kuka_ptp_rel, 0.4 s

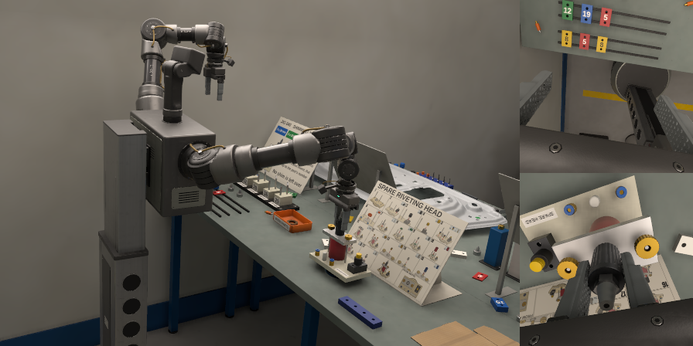R joints 116 39 -122 98 -73 18 146, 542 -339 164, 0 0 -100, 1 100 0, 31. L joints -7 147 25 102 -84 57 123, 389 420 461, 0 0 -100, 0 -100 0, 110. Torso joints 748. Base. Camera -649 -1840 961, 47 82 -32, 88 -47 7

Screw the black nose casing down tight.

R: PTP_REL {A1 -0.54, A2 0.02, A3 1.18, A4 -0.25, A5 -0.99, A6 -0.27, A7 6.73}
R: GRIP(45.4)
L: PTP_REL {A1 0.09, A2 -0.12, A3 -0.13, A4 0.01, A5 -0.03, A6 -0.05, A7 -0.14}
